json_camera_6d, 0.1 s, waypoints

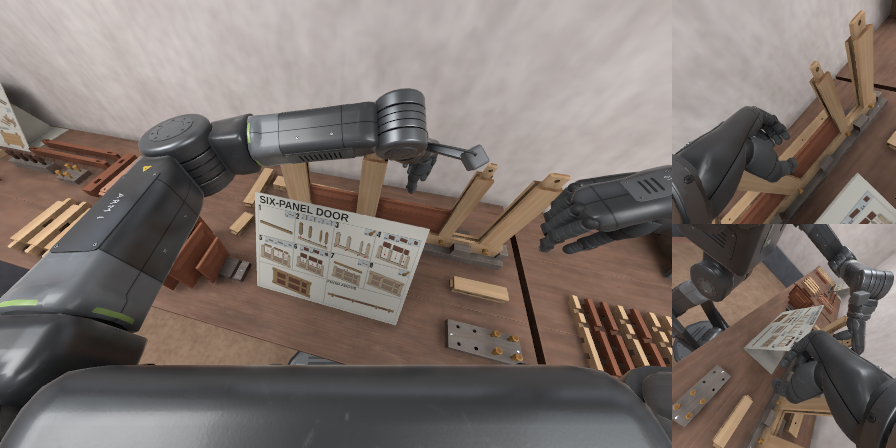R 347 35 347, 0 57 82, -100 -6 4, 11, tips 15 29 124, 15 65 125, 6 44 74, -10 40 66, -21 39 59. L 180 -94 499, 11 54 84, -58 72 -38, 30, tips 15 -24 124, 21 -69 125, 4 -70 125, -12 -70 121, -27 -72 109. Base. Head 0 55. Camera 672, 0 -57 -82
{"right": {"position": [0.347, 0.035, 0.347], "rotation": [-0.068, 0.817, -0.572, -0.998, -0.058, 0.036], "gripper": 0.011, "thumb": [0.015, 0.029, 0.124], "index": [0.015, 0.065, 0.125], "middle": [0.006, 0.044, 0.074], "ring": [-0.010, 0.040, 0.066], "little": [-0.021, 0.039, 0.059]}, "left": {"position": [0.180, -0.094, 0.499], "rotation": [0.806, 0.442, -0.394, -0.581, 0.719, -0.382], "gripper": 0.030, "thumb": [0.015, -0.024, 0.124], "index": [0.021, -0.069, 0.125], "middle": [0.004, -0.070, 0.125], "ring": [-0.012, -0.070, 0.121], "little": [-0.027, -0.072, 0.109]}, "base": [0.000, 0.000, 0.000], "head": [-0.001, 0.958]}

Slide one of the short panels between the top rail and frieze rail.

{"right": {"position": [0.347, 0.035, 0.347], "rotation": [-0.058, 0.819, -0.571, -0.998, -0.048, 0.033], "gripper": 0.011, "thumb": [0.015, 0.029, 0.124], "index": [0.015, 0.065, 0.125], "middle": [0.006, 0.044, 0.074], "ring": [-0.010, 0.040, 0.066], "little": [-0.021, 0.039, 0.059]}, "left": {"position": [0.119, -0.089, 0.448], "rotation": [0.660, 0.551, -0.511, -0.729, 0.633, -0.260], "gripper": 0.030, "thumb": [0.015, -0.024, 0.124], "index": [0.021, -0.068, 0.125], "middle": [0.004, -0.070, 0.125], "ring": [-0.012, -0.070, 0.121], "little": [-0.027, -0.071, 0.109]}, "base": [0.000, 0.000, 0.000], "head": [0.000, 0.949]}
